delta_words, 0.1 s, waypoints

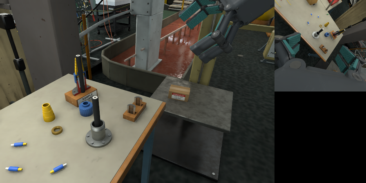R 120 108 402, -66 72 21, -5 -32 95, 112. Camera 513, 2 53 85, 100 -4 0

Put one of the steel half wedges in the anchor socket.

R left 8 down 24 away 44 ccw 6 tipright 8
